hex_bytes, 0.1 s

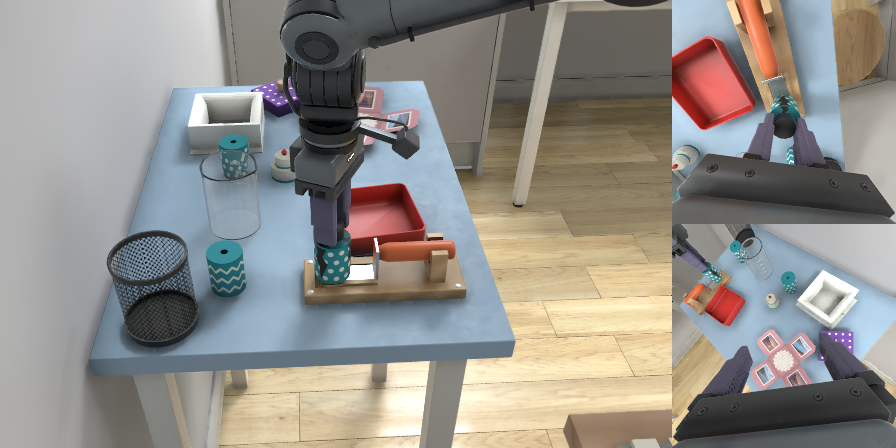R -14 374 1119, -27 81 -53, -80 12 59, 94. L -9 509 648, 0 100 0, -39 0 -92, 29. Base. Camera 612, 0 62 79, 100 1 0

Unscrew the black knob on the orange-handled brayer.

8008008008008008000007FC8048007FA7FE53FFFF800800800
